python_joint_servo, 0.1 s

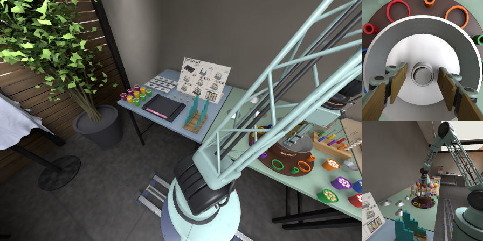R joints 122 27 123 0 30 -116, -295 -516 879, 0 0 -100, 10 100 0, 62. Torso joints 14. Base. Camera 21 141 1443, 35 -59 -73, -86 -51 0
arm.servo_j([2.132, 0.469, 2.145, -0.003, 0.527, -2.032])
arm.gripper.move(0.062)
torso.move(0.014)
base.move(0.000, 0.000, 0.000)

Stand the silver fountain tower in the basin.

arm.servo_j([2.133, 0.458, 2.140, -0.002, 0.543, -2.033])
